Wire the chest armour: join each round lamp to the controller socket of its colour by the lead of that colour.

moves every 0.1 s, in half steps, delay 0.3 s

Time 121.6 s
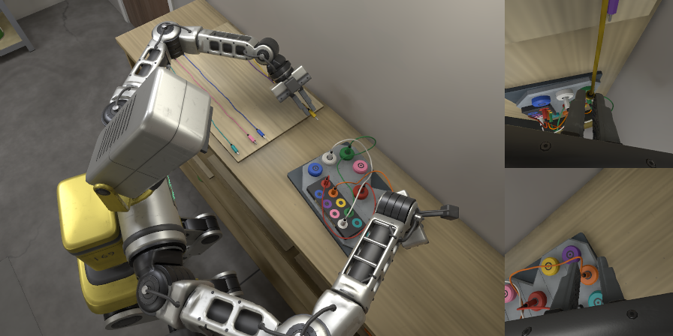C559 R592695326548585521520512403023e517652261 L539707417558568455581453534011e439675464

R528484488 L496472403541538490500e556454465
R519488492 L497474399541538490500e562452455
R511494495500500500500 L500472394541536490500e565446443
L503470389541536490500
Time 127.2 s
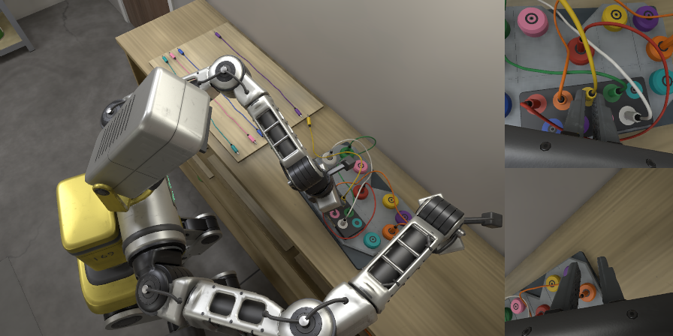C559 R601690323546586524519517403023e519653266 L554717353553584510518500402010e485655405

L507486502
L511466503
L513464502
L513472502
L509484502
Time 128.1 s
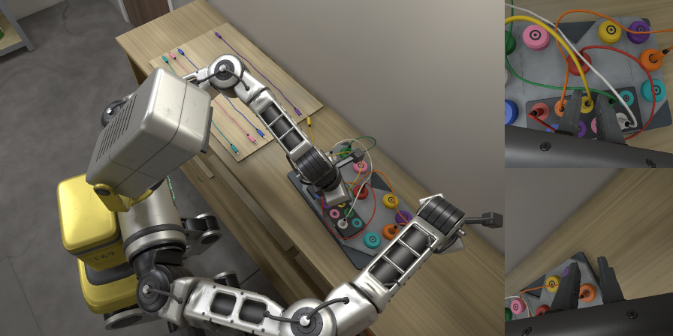C559 R601690323546586524519517403023e519653266 L557710354551585509518500402018e484653405

hold
hold
hold
hold
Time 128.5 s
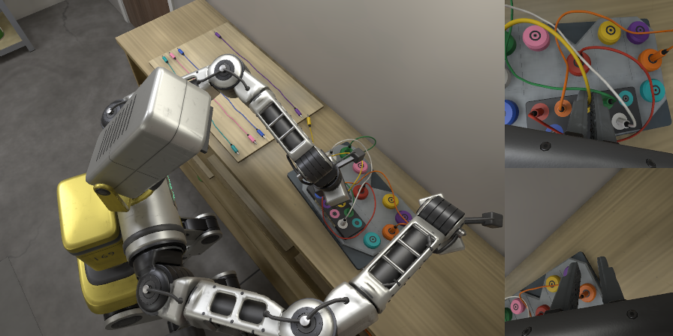C559 R601690323546586524519517403023e519653266 L557710354551585510518500402005e484653405

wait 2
L500508500
L500514500
L500522500
L500530500
L500538500
L498544501
hold
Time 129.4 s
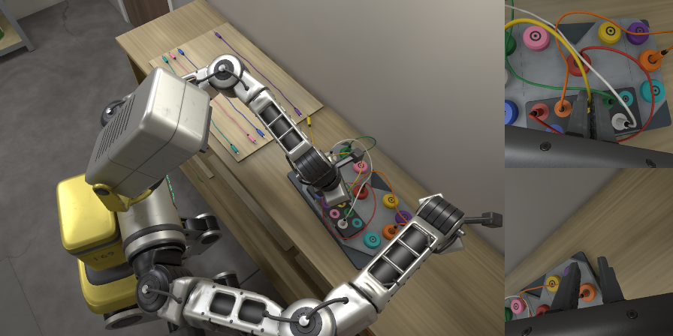C559 R601689323546586524519517403023e519653266 L557710354553584509519499402005e484653405

L501538502
hold
hold
L501518502
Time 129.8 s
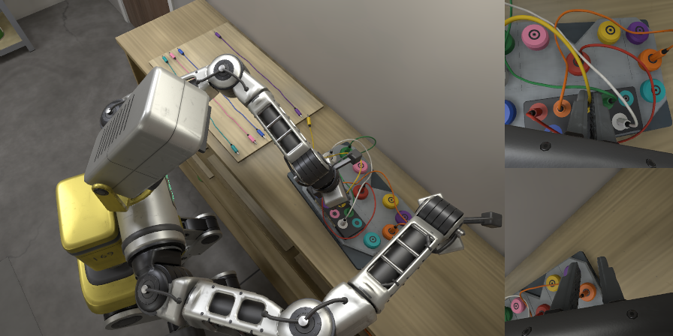C559 R601689323546586524519517403023e519653266 L557711354554584509519499402005e484654405

L501502502
L501498502
hold
hold
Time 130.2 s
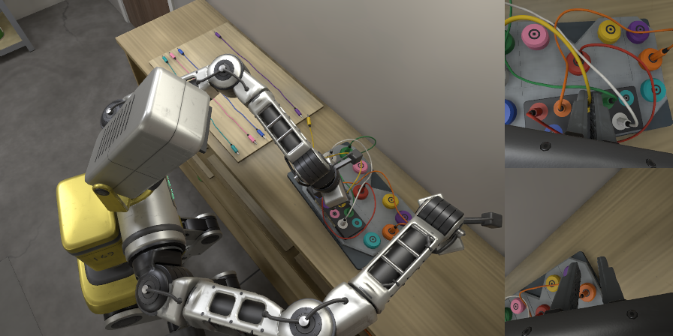C559 R601690323546586524519517403023e519653266 L557711354552585509518500402005e484654405

hold
R500500500500500500539 L501498502502500499514
hold
hold
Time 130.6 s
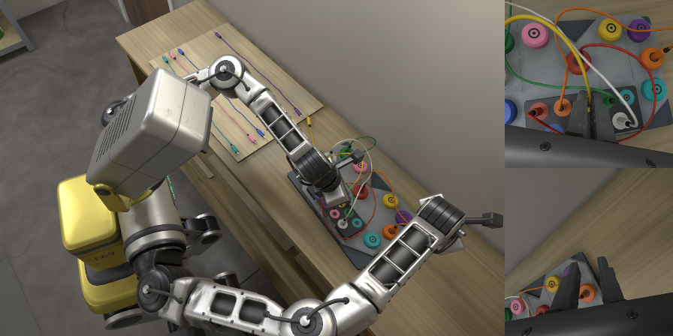C559 R601690323546586524519517403023e519653266 L557711354551586509518500402005e484654405

L499500498
R499502502 L498498499
R490502515 L491484498
R482504532501504504500 L480470502498498501500
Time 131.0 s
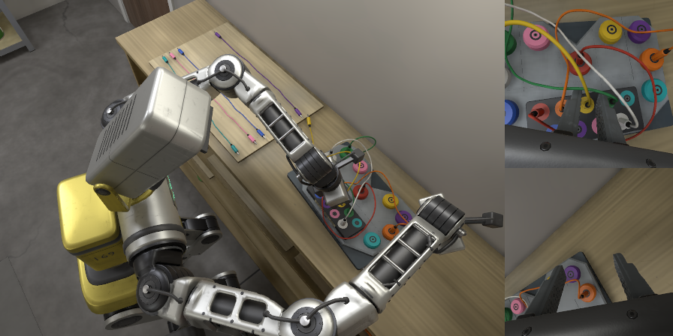C559 R601690323546586524519517403062e519653266 L557711354551585510518500402019e484653405

R476504553503512512500 L466456512492492502500
R470504569508522521500 L455452530485486505500
R462504584512532528500 L451462554473474508500
R454504593514540533500e507488581 L448478572466464512504e460488589
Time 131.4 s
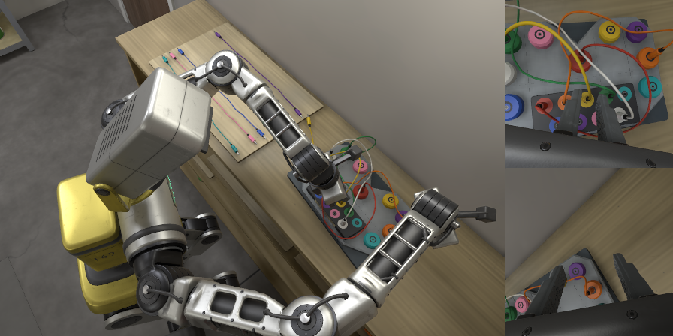C559 R598690329543587523515518403062e520652269 L553705355551586509521498402019e482650407

R449506596517542537500e505492580 L446490579463460515500e453498595
R443504596519540536500e502498570 L442494580460460514500e448508599
R436508594521540536500 L441496576460460514500e439514597
R432510593521538536500 L439498574460460514500
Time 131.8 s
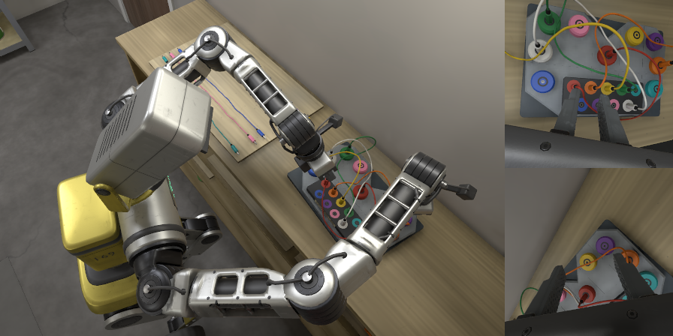C559 R588691348528593523483528406062e522650286 L542699369543590500544479412023e474646426

R427512590523538535500 L437498571462460513500
R423514592523536537500 L437500571463460515500
R419518593526534538500e504510520 L437502569461460516500
R420520595528534538500e505510515 L437504569460460514500
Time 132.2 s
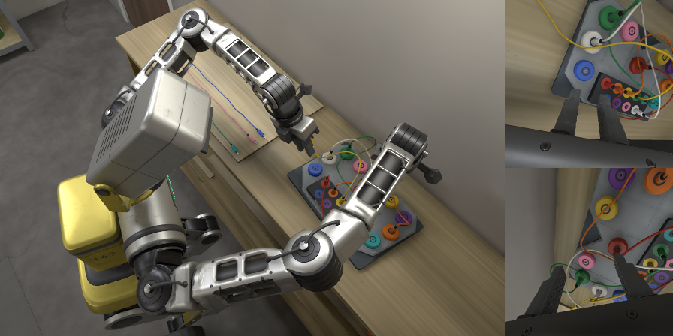C559 R574693368511594532449533421062e522651296 L529698385537592485569462439023e459651446

R416524596528532540500e506518513 L436506567462460513500
R414528596529530541500e508526514 L436508567462460513500
R416534596527526542500e510536518 L438512566460460514500
R420538595526524540500e509540522 L438514564462460513500
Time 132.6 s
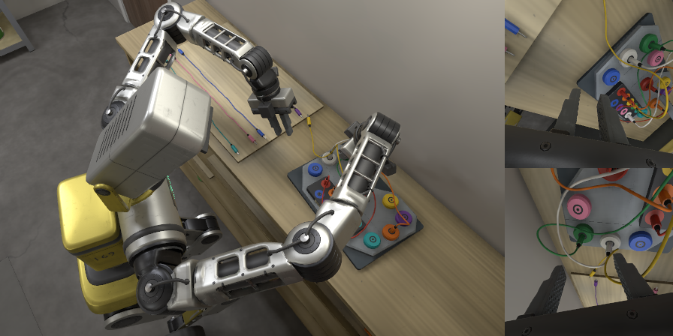C559 R556698389495587549423528443062e523654299 L515699399535588469587457474023e439659461

R427544586526522538500e509546522 L440516559464462513500
R437546577522518533500 L447516553468466512500
R452546564518514526500 L453516547472472510500
R465542552512510519500 L460512541479480508500
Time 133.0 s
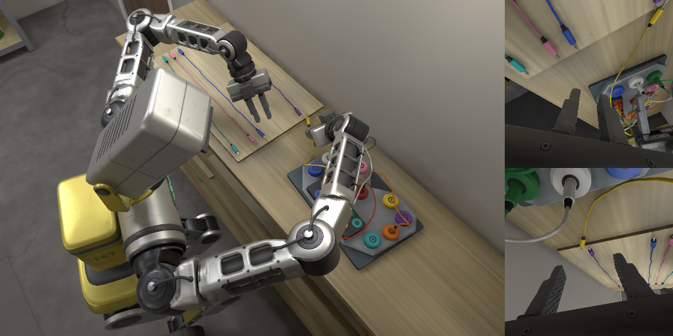C559 R539706409482572567408511463062e525662304 L501702413538581455592463513023e416670467

R481534535507506510500 L468508532488488503500
R490524522504502505500 L478504523
L489502512
R499504502 L497502503501500502500
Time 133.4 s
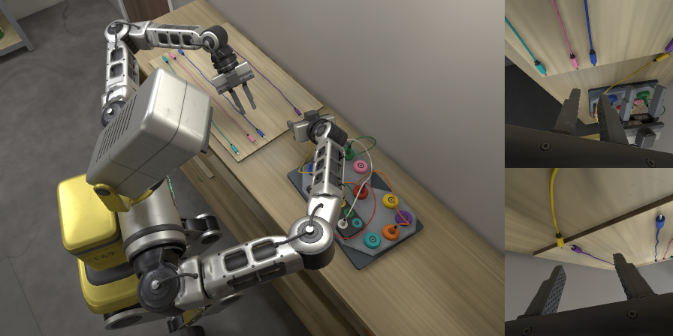C559 R531715420477562575404500471062e525672310 L493704422542575449590472533023e401677466

hold
hold
R502500499499500498461
hold
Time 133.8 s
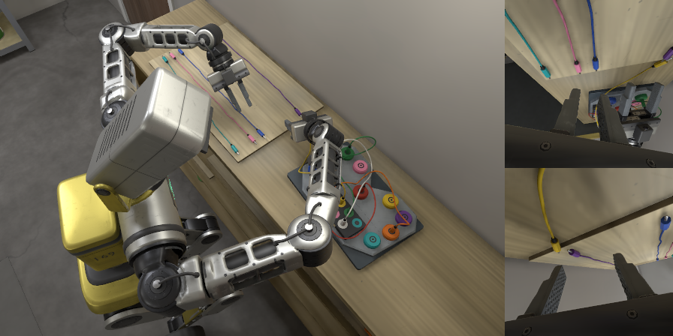C559 R530716422477562575404499471062e525673311 L491705423542575449590473534023e399677466

R500500500500500500500
hold
hold
hold
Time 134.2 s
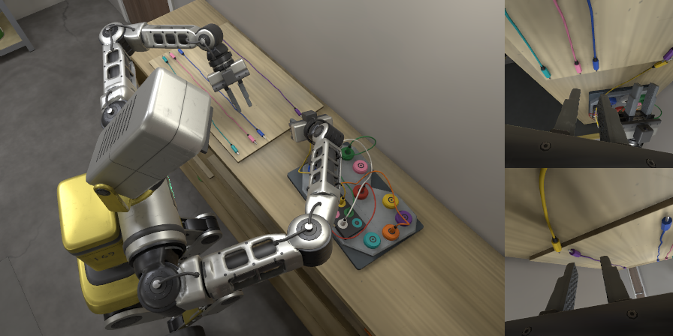C559 R530716422477562575404500471023e525673311 L491705423542575449590473534023e399677466

R513508509500506500500
R525516520500514500500
R534524530500518500500
R536526531500520500500
R532532524500520500500
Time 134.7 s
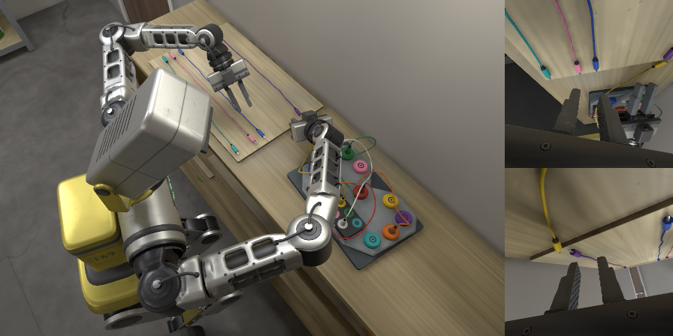C559 R532717423479562576404500474023e524674313 L491705423542575449590473533023e399677466

R521532515499518498500
R511526507499514498500
R504518501500508500500e498492507
R502510499500504500500e499494502
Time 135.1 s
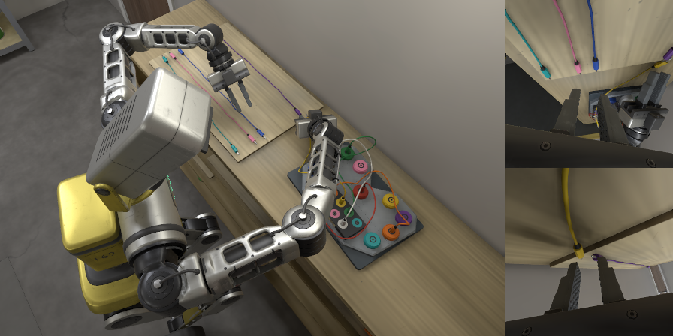C559 R539724429490562578401500488023e522676318 L491705423542575449590473533023e399677466

hold
hold
R498500501500500500477
hold
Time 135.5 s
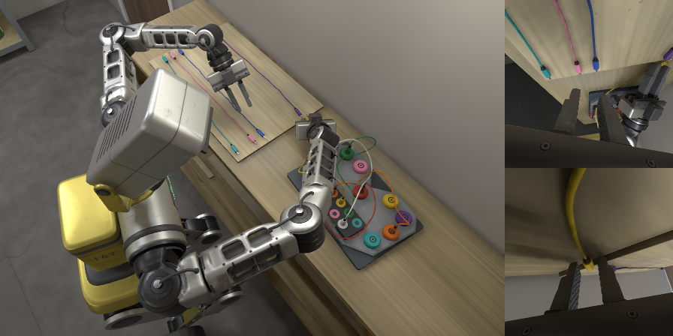C559 R540727429495562578400500493023e522675319 L491705423542575449590473533023e399677466

R500500500
hold
R501500498
R500500485
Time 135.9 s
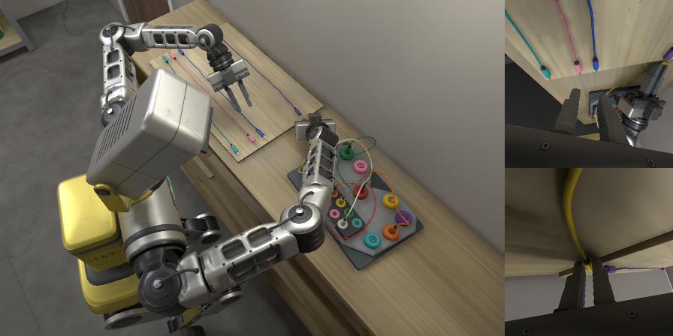C559 R540727429495562578400500493010e522675319 L491705423542575449590473533023e399677466

R502500472
R504500465
R502500466
R502500470
R502502479500500500513
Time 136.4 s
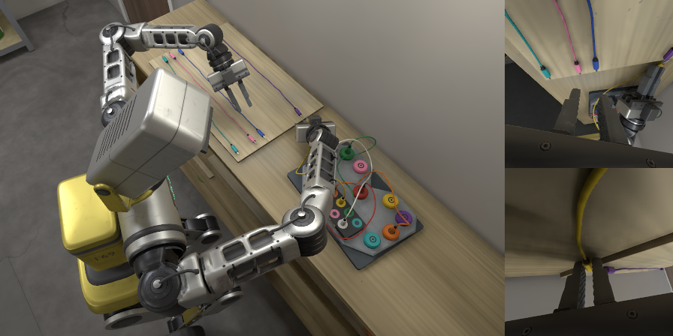C559 R540727425495562578400500493010e524674314 L491705423542575449590473533023e399678466

R500502487
hold
hold
R500498500
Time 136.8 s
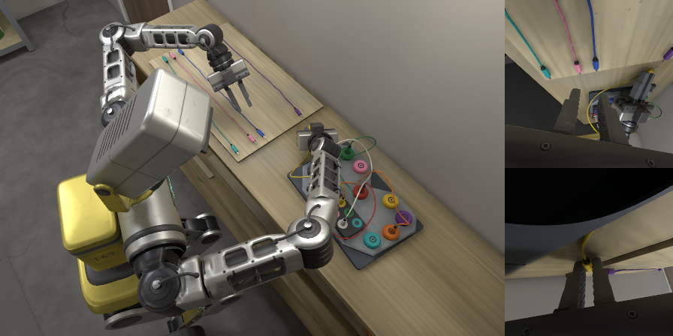C559 R540727420495562578400500493024e525673309 L491705423542575449590473533023e399678466

R500484500
R500470500
R500476500
hold
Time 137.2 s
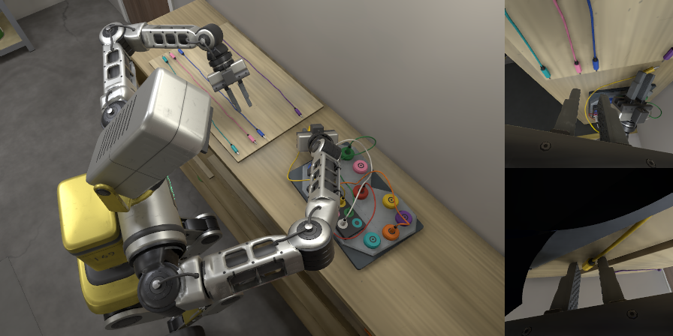C559 R540727419495562578400500493023e525672309 L491705423542575449590473533023e399678466

hold
hold
R498502507500516500500
R493504511500532500500
